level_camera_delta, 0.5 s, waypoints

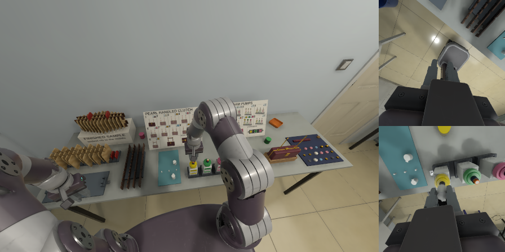R 24 713 426, 0 100 1, 99 0 13, 23. L -439 614 185, 1 100 0, 85 0 53, 22. Base. Camera 914, 0 73 69, 100 0 0

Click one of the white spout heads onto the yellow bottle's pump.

R501526495500501500478 L500500500500500500500 B500500500
